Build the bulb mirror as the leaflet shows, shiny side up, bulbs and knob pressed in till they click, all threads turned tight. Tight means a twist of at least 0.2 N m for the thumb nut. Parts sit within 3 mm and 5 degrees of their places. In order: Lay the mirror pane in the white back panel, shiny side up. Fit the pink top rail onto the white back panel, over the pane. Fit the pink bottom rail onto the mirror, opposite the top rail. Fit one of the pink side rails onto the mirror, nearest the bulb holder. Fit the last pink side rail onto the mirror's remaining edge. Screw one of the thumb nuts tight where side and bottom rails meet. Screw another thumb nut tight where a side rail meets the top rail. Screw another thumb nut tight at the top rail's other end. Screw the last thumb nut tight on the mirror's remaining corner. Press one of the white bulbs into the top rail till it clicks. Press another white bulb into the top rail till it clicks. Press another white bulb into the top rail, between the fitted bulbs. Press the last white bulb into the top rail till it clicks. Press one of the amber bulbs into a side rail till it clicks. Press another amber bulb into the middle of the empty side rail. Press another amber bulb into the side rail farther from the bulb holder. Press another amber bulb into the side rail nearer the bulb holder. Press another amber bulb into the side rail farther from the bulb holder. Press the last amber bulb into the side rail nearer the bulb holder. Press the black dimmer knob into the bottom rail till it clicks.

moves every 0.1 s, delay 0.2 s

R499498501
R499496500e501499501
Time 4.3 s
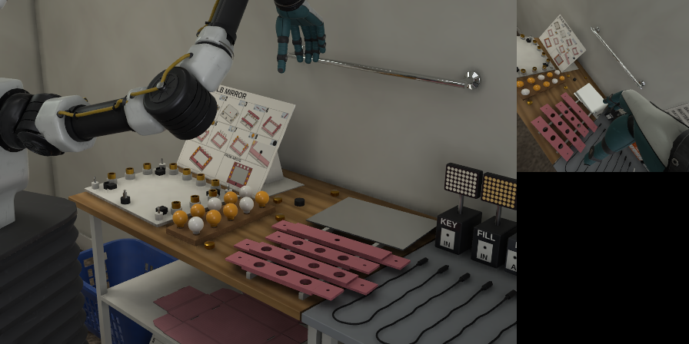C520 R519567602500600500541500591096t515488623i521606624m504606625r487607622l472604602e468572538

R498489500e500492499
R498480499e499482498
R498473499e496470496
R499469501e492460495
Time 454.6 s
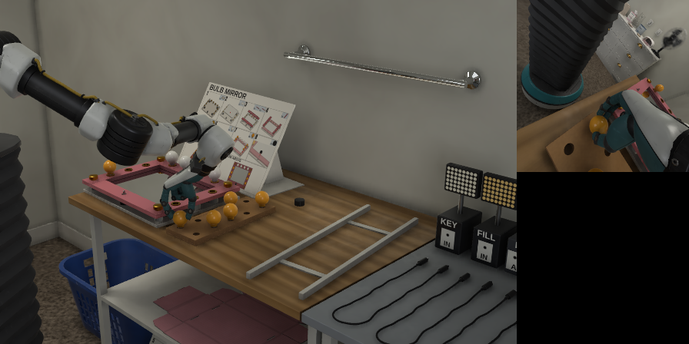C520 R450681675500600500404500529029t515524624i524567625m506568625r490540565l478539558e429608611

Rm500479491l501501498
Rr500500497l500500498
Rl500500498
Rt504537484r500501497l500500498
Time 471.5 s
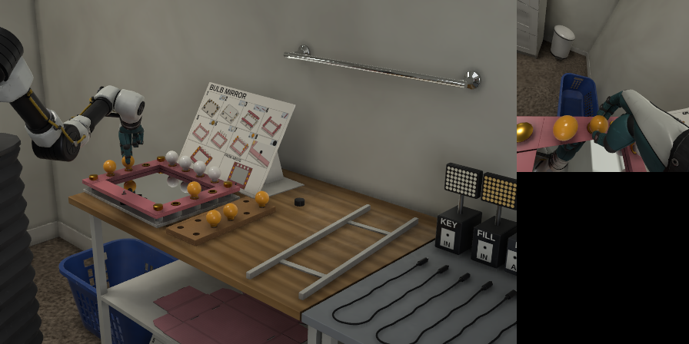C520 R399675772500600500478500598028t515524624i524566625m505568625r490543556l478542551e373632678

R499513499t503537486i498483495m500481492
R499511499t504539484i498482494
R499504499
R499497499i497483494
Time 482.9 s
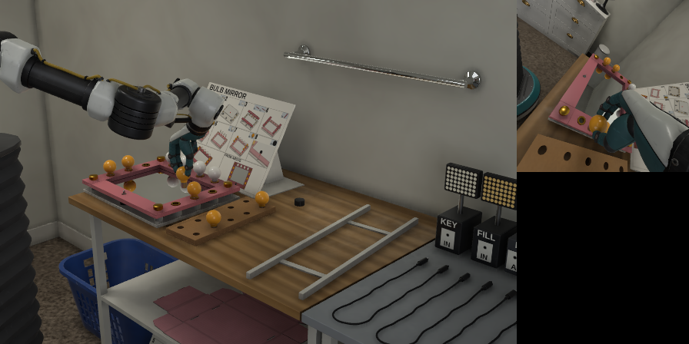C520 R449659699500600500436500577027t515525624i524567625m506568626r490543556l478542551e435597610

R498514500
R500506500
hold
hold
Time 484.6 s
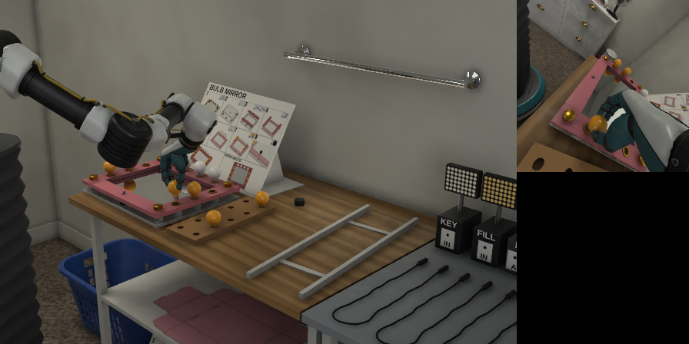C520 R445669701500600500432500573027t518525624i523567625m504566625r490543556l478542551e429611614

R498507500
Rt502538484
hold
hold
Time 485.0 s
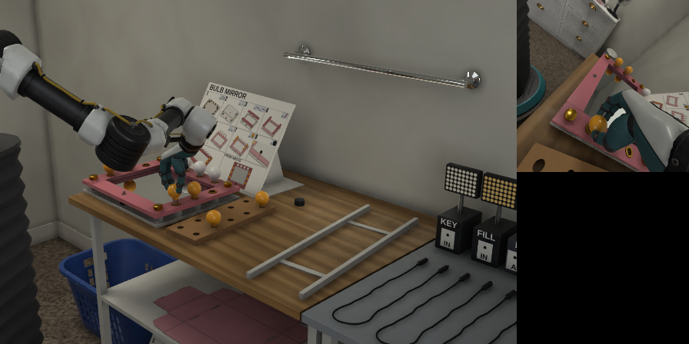C520 R444672701500600500432500573027t518525624i523567625m504566625r490543556l478542551e427613615

R499503500
R499508500
R498510500t501538484
R498509500
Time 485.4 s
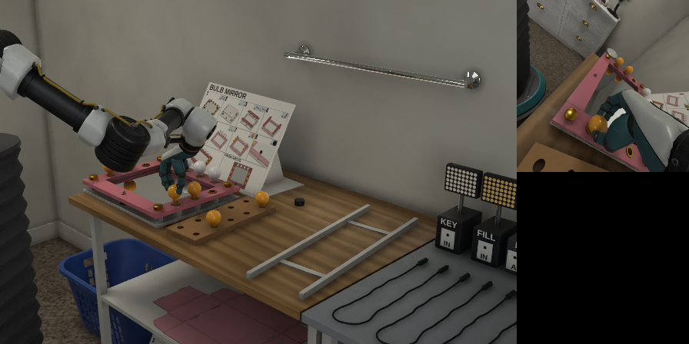C520 R444673701500600500432500573027t517525624i523567625m504567625r490543556l478542551e426614615

R499510499
R499512499
R499512500t503539483i498482494m501481491
R498510499
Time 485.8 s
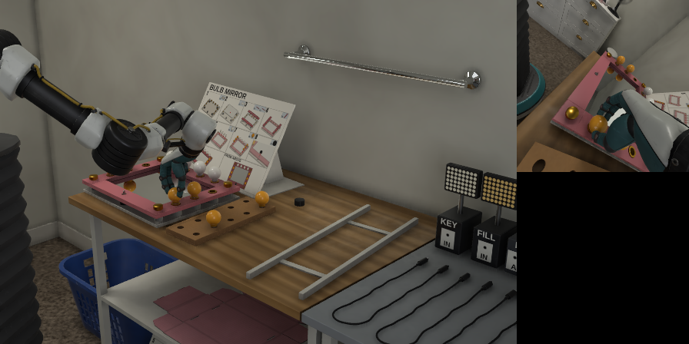C520 R444675701501600501432500573027t516524624i523566625m504566625r490543556l478542551e426616616

R498503499
R498496499
R498495500
R498495500
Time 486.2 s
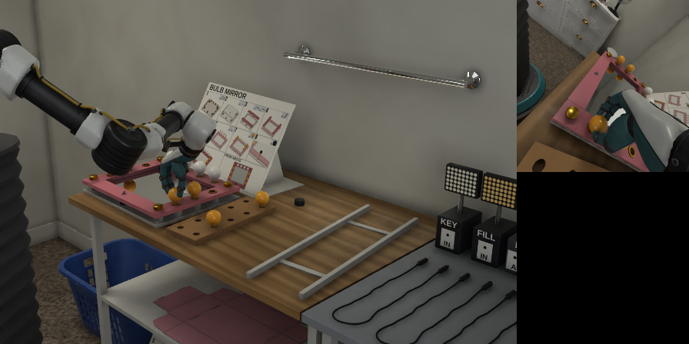C520 R444675701501600500432500573027t516525624i524567625m504566625r490543556l478542551e426616616

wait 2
Rt501520494i499491497m501489496
Rt501500500i500499500m500499500
Rt500498500i500502500m500502500
Rt500496500i500504500m499505500
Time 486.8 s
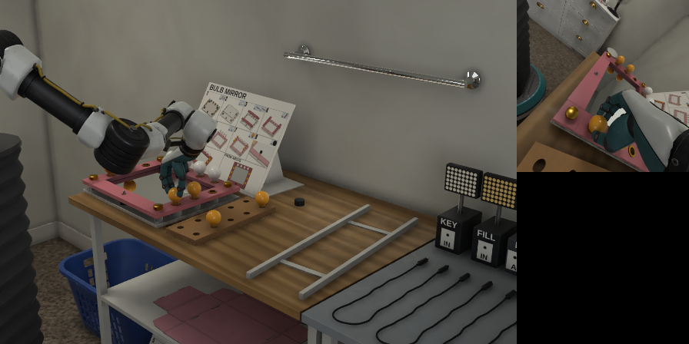C520 R444674701500600500432500573027t516525624i524567625m504567626r490543556l478542551e426615615

Rt500491499i500512500m500512499r500499502l500499501
Rt499490500m501511500r501497503l501497503
Rt499494500i500507500r500498506l501498505
R499499500m502502500r500499504
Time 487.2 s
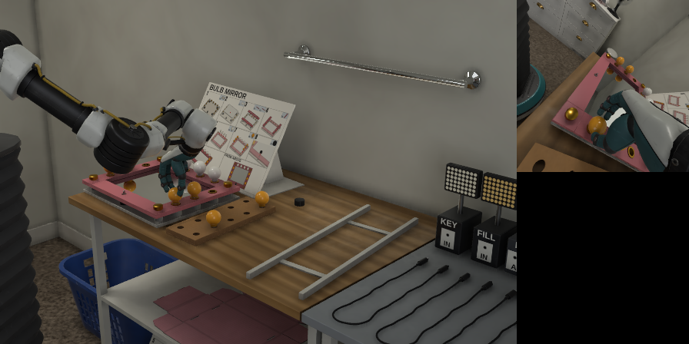C520 R444673701500600500432500573041t516518624i524574625m504574625r490542557l478541551e426614615

Rr500500503l500500502
Rt499501501r500500502l500500503
Rr500500502
Rt500501500r500500502l500500503
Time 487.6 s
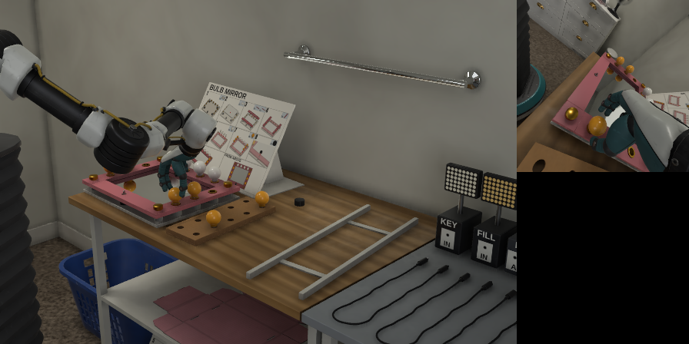C520 R444674701500600500432500573050t515514624i524578625m506579625r490540562l479539556e426614615

Rr500500502
R499497500r500500502
R500491499r500500502
R503485496
R515479485
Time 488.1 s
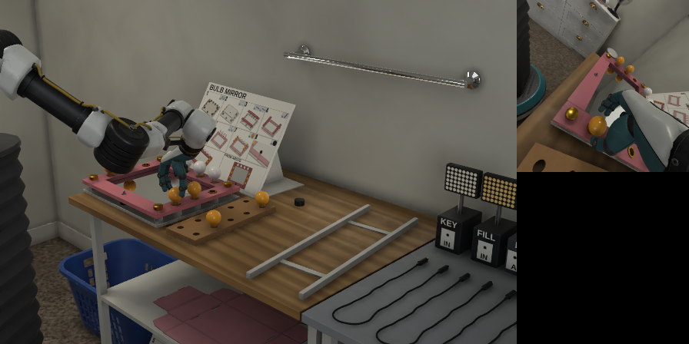C520 R444674701500600500432500573048t515515624i524578625m506579625r490540565l478539559e426614615

R529479472
R542484459
R548493454
R546499456
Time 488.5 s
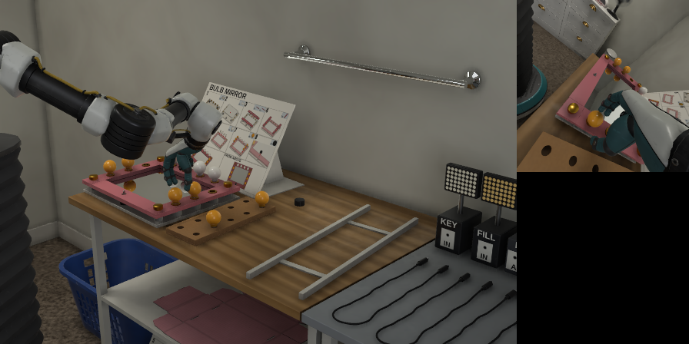C520 R450667695500600500432500573048t515515624i524578625m506579625r490540566l478539559e433602611

R537503464
R522506477
R510507488
R502504496
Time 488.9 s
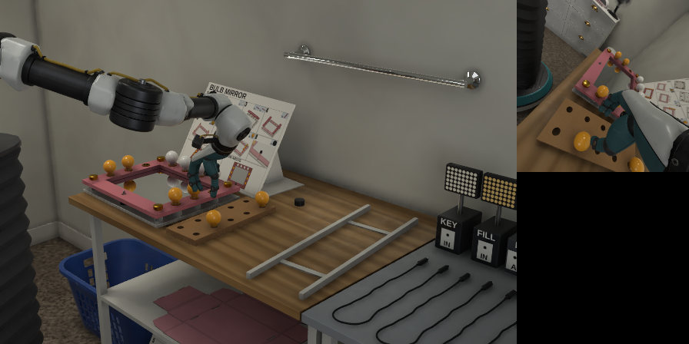C520 R470667677500600501432500573049t515515624i524578625m506579625r490540566l478539559e436591609

hold
hold
R498498500500500500500
hold
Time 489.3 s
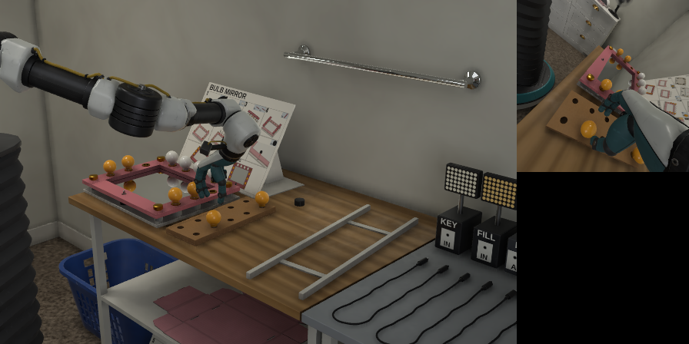C520 R472669676500600500432500573049t515515624i524578625m506579625r490540566l478539559e436593609

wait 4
R499498500
R499501500
R500515500
R499529500
R498531501
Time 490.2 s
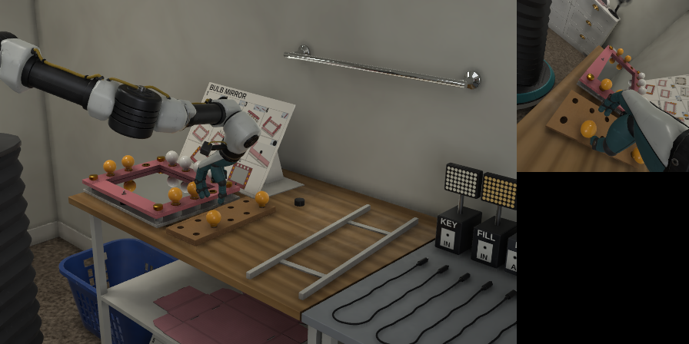C520 R472671676500600500432500573049t515515624i524578625m506579625r490540566l478539559e435596610

R498522501
R498510500
hold
hold
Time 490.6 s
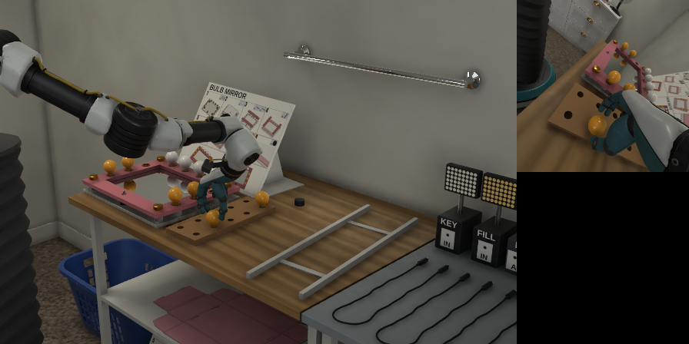C520 R472681676500600500432500573049t515515624i524578625m506579625r490540566l478539559e432605614

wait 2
R499498500
Rt500505500i500495500m500495500
hold
Rm500495500
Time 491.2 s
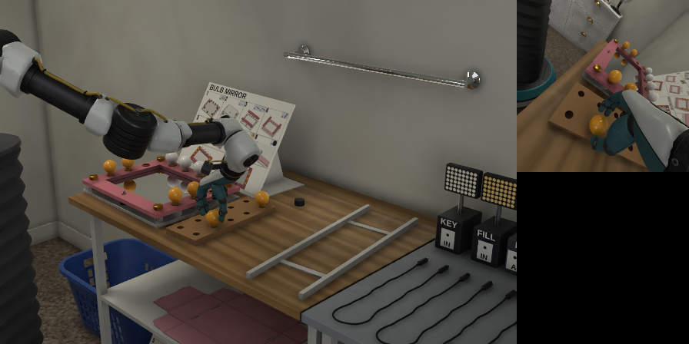C520 R472681676500600500432500573048t515515624i524578625m506578625r490540566l478539559e431606615

Rt500504500i500496500m500495500
Ri500496500m500495500
Rt500503500m500495500
Rt500503500i500496500m500495500
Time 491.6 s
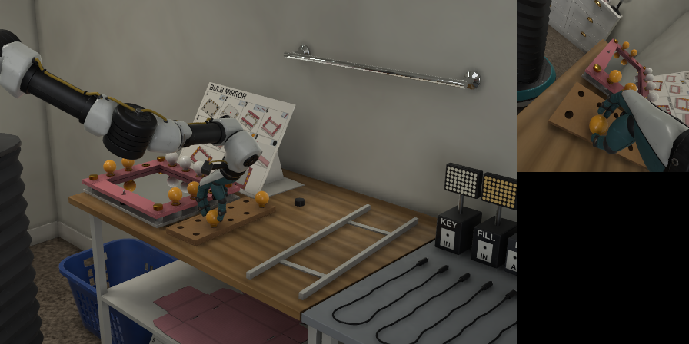C520 R472681676500600500432500573037t515520624i524572625m506572625r490540566l478539559e431606615

Rt499500500m500498500
Rt500499500i500496500m500500499
Ri500496500
Rt500501500i500501500m500499500
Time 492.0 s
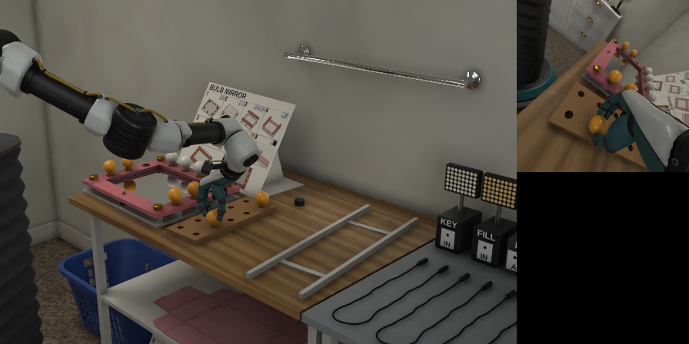C520 R472681676500600500432500573032t515521624i524568625m506568626r490540566l478539559e431606615

Rt501516497i499496499m500493498r500500499l501500499
Rt502526493i498491497m500488496r500500497l501500497
Rt502521495m500490497
Rt502523494i498488497m500488496r500500497
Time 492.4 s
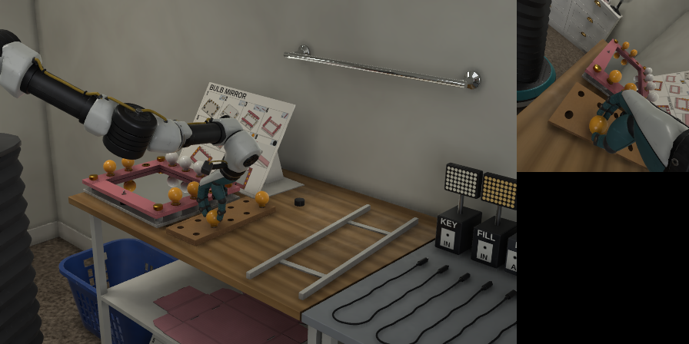C520 R472681676500600500432500573030t515523624i524568625m506568625r490540566l479539559e431606615

Rt502526492i498487496m500486494r500500497l501500498
Rl501501498
Rt502528491i498486496m499484494r500500497l500501498
Rr500500497l500500498
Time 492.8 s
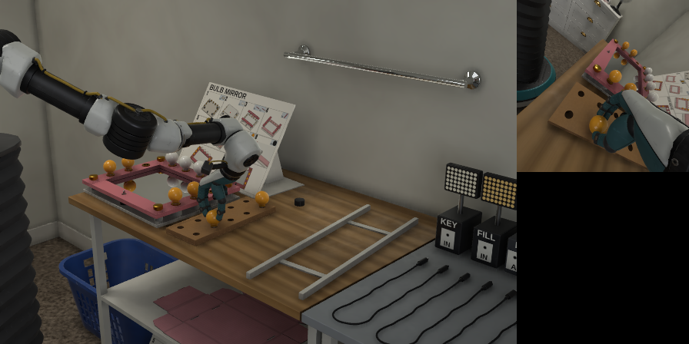C520 R472681676500600500432500573028t515524624i524567625m506567625r490540561l479539555e431606615

hold
R499497500r500501497l500501498
R499495500
R499491500
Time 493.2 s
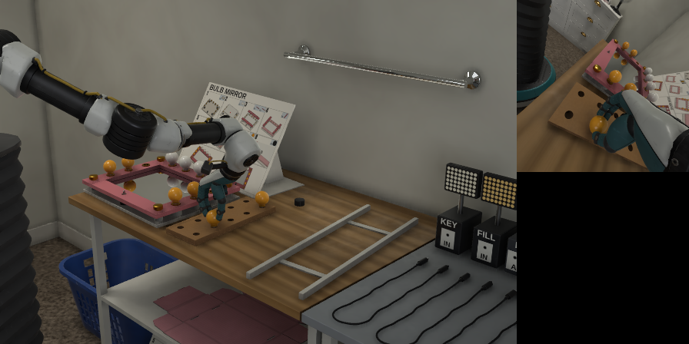C520 R472681676500600500432500573028t515524624i523566625m505567625r490540559l479540553e431606615

R499487500
R499479499r499501499l500501499
R498469499
R498460501
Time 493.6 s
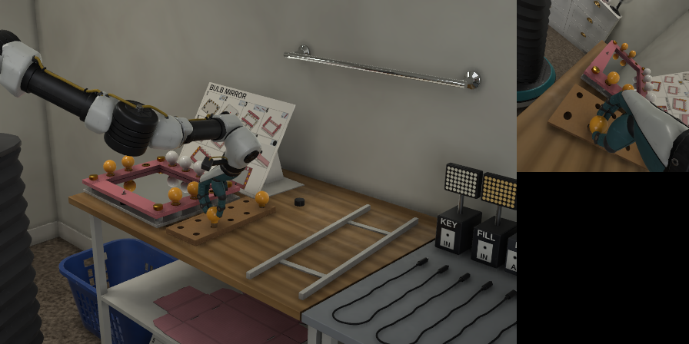C520 R472677676500600500432500573028t515524624i523566625m505567626r490541557l479541552e433602613

R496454503r500502499
R489458515500502500500t502530490m500484493
R478469534500503500500t502532488i498485495m500483492
R469483549500504501500
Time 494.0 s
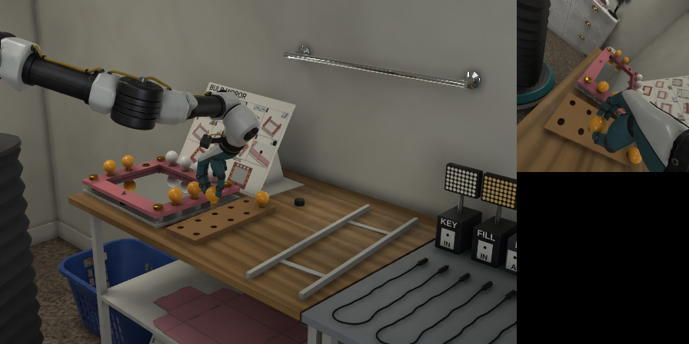C520 R472662677500600500432500573028t515524624i523566625m505567626r490542556l478542551e437589609

R465492557500504500500t503532489
R465497560500505500500t504533488i498484495m501481491
R464498563501505500500t504535487i498483495m501480491
R464498562501505500500t504537485i498483494m500479490
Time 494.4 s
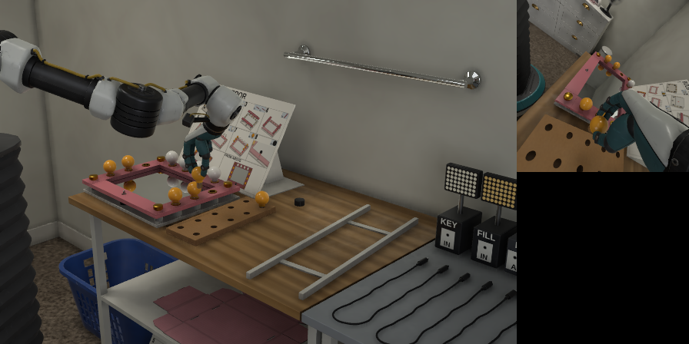C520 R460656696500600500436500577027t514524624i523566625m505567626r490543556l478542551e436593612

R464498561500505499500t505539484i497482494
R464499560500505499500m498478489
R464499560500505499500
R465499559500504499500
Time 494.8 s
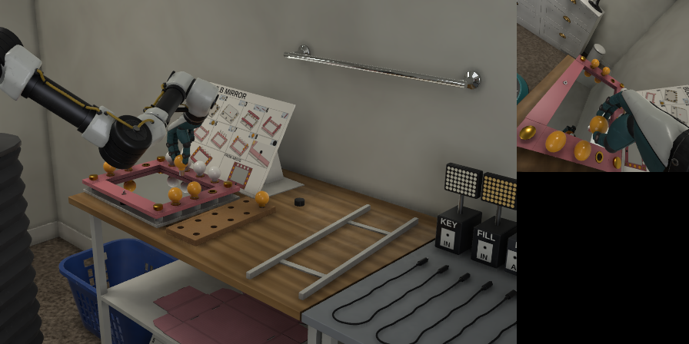C520 R445656721499600500442500581027t514524624i524565625m506567626r490543556l478542551e425617631

R465498559500504499500
R465498558500505499500
R464498559501505499500
R467498555501504499500
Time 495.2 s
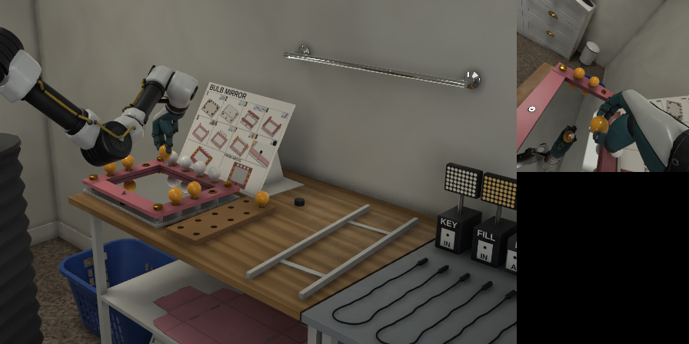C520 R431657745500600499447500585027t514525624i523565625m504567626r490543556l478542551e409627658

R470498549501504499500
R478499536500503499500
R485499524
R492499512501501500500
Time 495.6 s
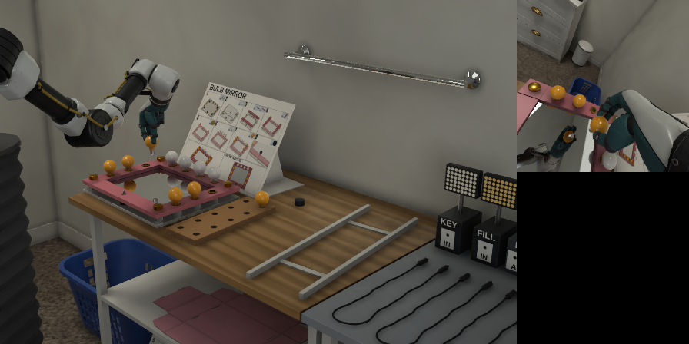C520 R417656768500600499452500588027t514525624i523565625m504567626r490543556l478542551e391622682

R497499504501501500500
hold
hold
hold
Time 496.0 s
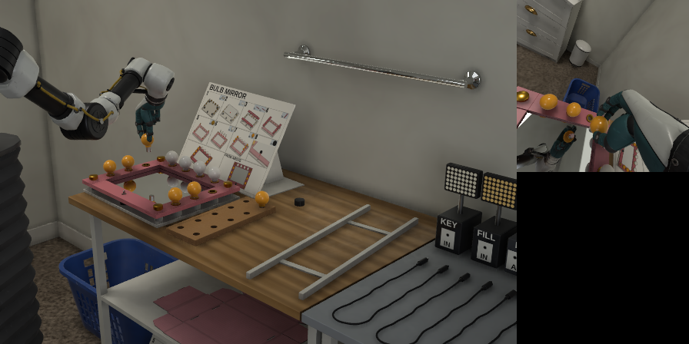C520 R415657771500600500453500588027t514525624i523565625m504567626r490543556l478542551e390620684

R498498500
B500494506
B499484516
B498473528
B497464537
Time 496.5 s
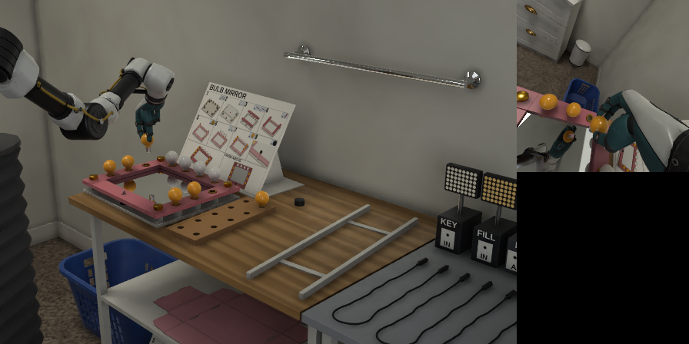C520 R415657772500600500452500588027t514525624i523565625m504567626r490543556l478542551e390620684

B497457544
B498454547
B498454547
B498459542
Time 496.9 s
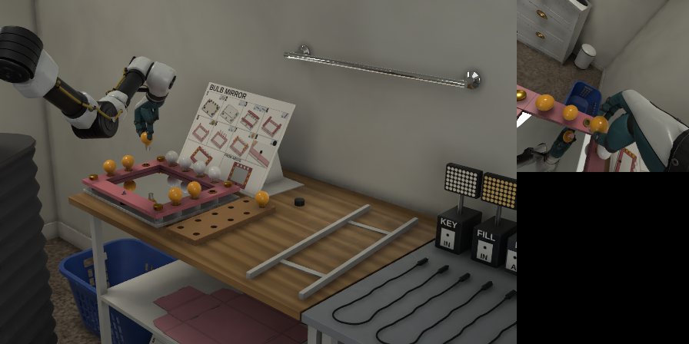C520 R414656777500600500442500582027t514525624i523565625m504567626r490543556l478542551e401620688

B498466536
B498475527
B499486514
hold
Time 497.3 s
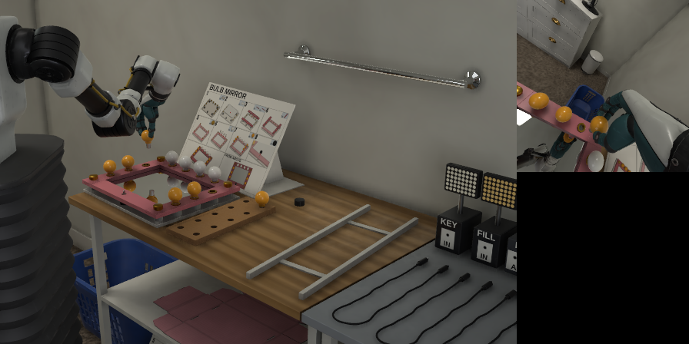C520 R413657783500600500434500575027t514525624i523565625m504567626r490543556l478542551e408620692

hold
Rt505538484m501477488
hold
hold
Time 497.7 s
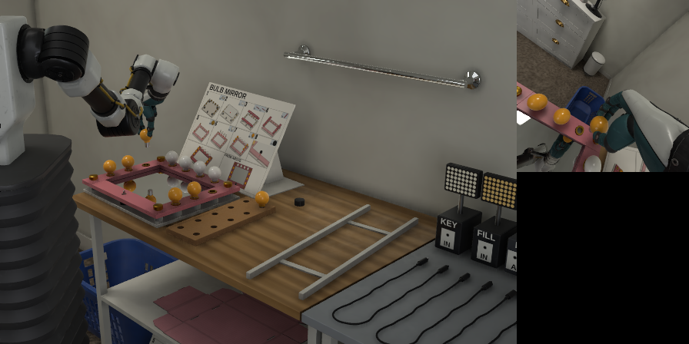C520 R412656784500600500432500573027t514525624i523565625m504567626r490543556l478542551e409620693

hold
hold
hold
Rt504537485
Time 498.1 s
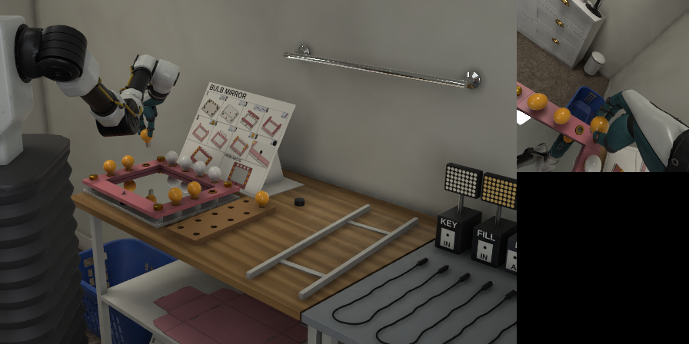C520 R413657784500600500432500573026t514525624i523565625m502567625r490543556l478542551e410620693

hold
hold
R498511498
R497524497
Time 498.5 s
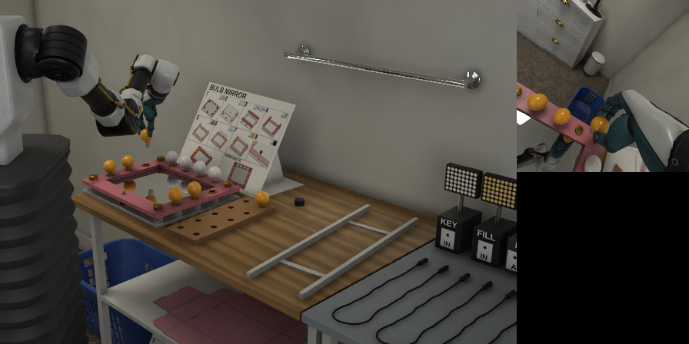C520 R413657784500600500432500573026t514525624i523565625m502567625r490543556l478542551e410620693

R497531497
R499526498
R499515499t503537485m503477488
hold
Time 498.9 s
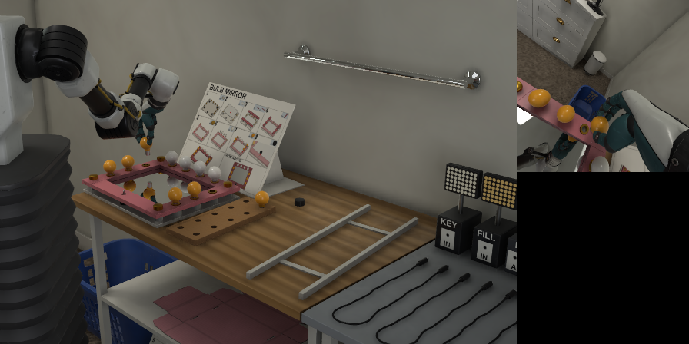C520 R412666783500600500432500573026t514525624i523565625m502567625r490543556l478542551e409622691

hold
hold
hold
hold
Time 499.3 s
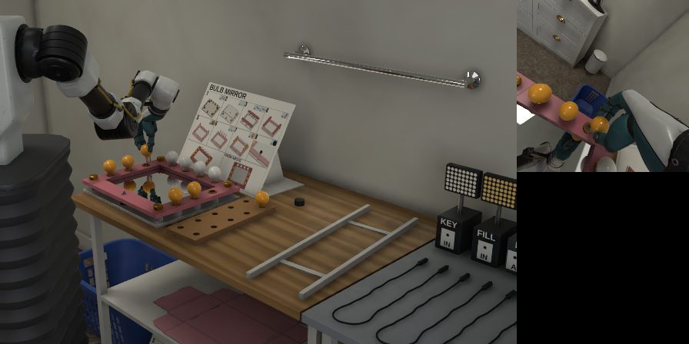C520 R412669783500600500432500573026t514525624i523565625m502567625r490543556l478542551e409622691

hold
Rt503537485m503476487
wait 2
R497502498t501529490i498488496m507478488l500500499
R495505498t500526492i498490497m508480490
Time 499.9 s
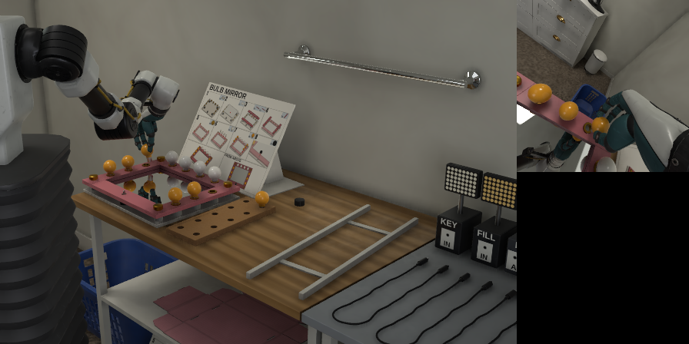C520 R412669783500600500432500573024t514525624i523563625m498566625r490543556l478542551e409622691

R495506498
R497504499m505481491
Rt503530490m500483492l500500501
Rt506535487i498491496m498483492
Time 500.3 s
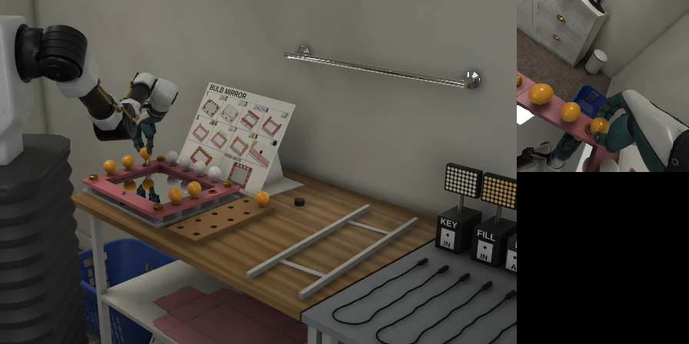C520 R411671783500600500432500573025t511524624i523562624m506567625r490543556l478542550e408622691

Rt507538485i498489496m498480491
Rt508539484i498488495m498479490
hold
Rt508538485i498487495m499478489
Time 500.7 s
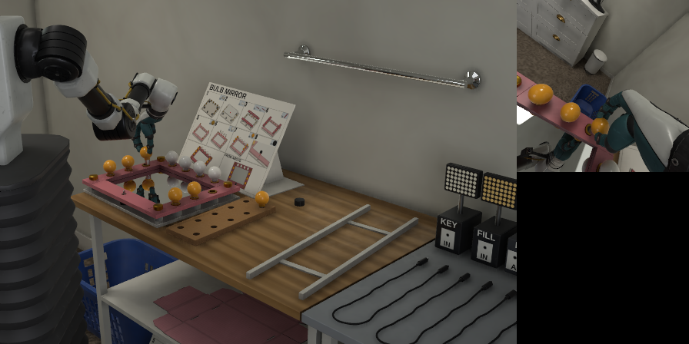C520 R411671783500600500432500573025t510524624i523561624m507567625r490543556l478542551e408622691

R499503498
R499500498
R499495498
R499492498t509538484
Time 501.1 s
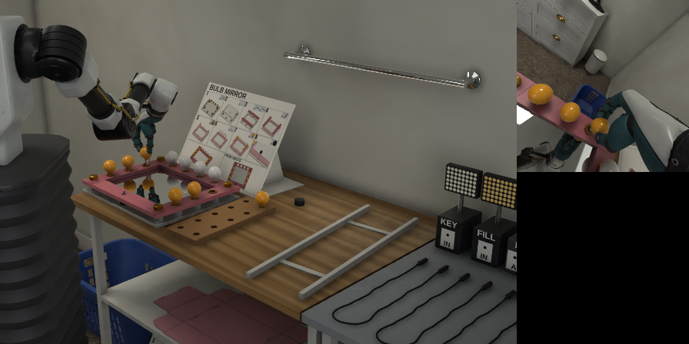C520 R411671783500600500432500573025t510525624i523561624m508567625r490543556l478542551e408622691

Rt509535487i498489496m498479491
Rt508528491i499493497m498483492l501500500
Rm498483493
Rt505528491m497484493
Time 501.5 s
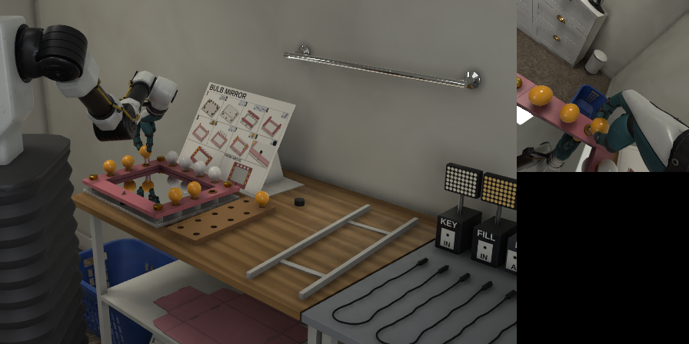C520 R411669783500600500432500573025t512525624i523562624m508567625r490543556l478542551e408623691

hold
hold
hold
Rt501526491i498491497m500483492
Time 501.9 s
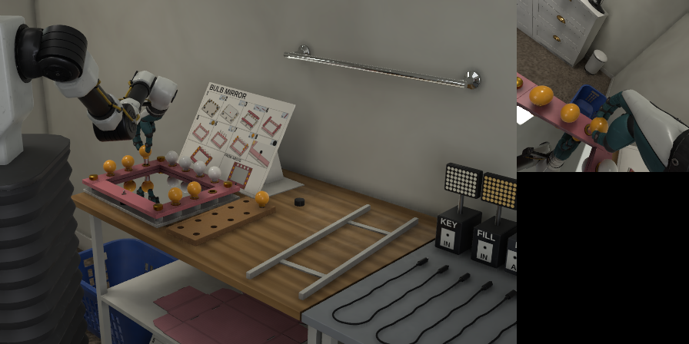C520 R411669783500600500432500573025t516525624i523563624m506567625r490543556l478542551e408623691

hold
hold
R500497497508500501500
R500497496515500503500
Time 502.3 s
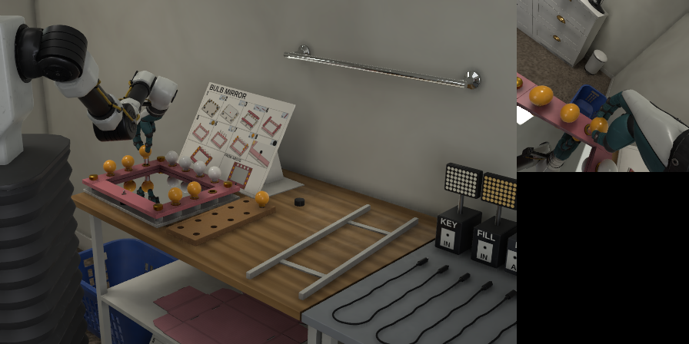C520 R411669783500600500432500573025t516525624i522563624m507567625r490543556l478542551e408623691

R500498493519500504500t501528490i499490497m499482492
R499497494519499505500t501527491i499491497m499483492
R499498496512499503500t501528490i499490497m499482492
Rt501532488i499488496m499480491
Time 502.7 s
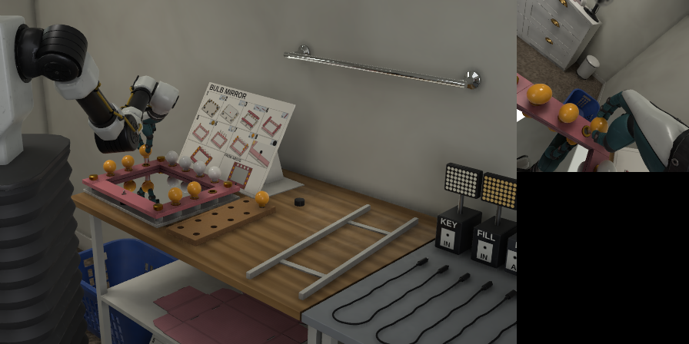C520 R411669782497599516432486572025t516525624i522563624m507567625r490543556l478542551e411630682

R498498500501500500500t500526492i499491498m499483493
hold
hold
Rt501526491m499483492
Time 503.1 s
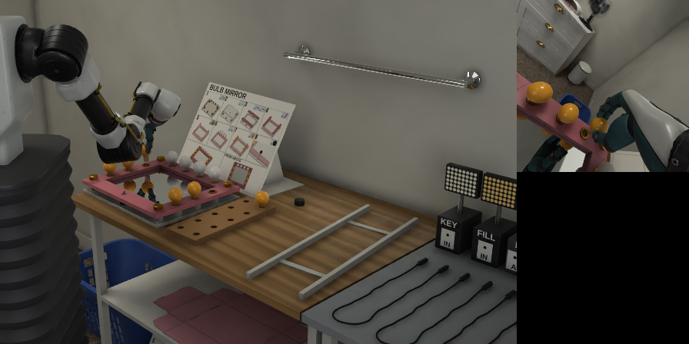C520 R411668782494596527432476570025t516525624i523563624m507567625r490543556l478542551e413633678

hold
hold
hold
R499498503487501502500
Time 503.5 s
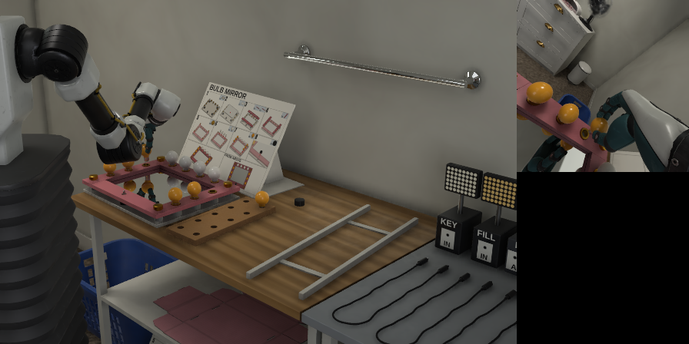C520 R411668782494596527432476570025t515525624i523563625m506567625r490543556l478542551e413633677

R499498505476502503500
R499495505480502502500t501528490i499491497m500482492
Rt502532488i499489496m499480491
Rt501531489i499490496m499481491
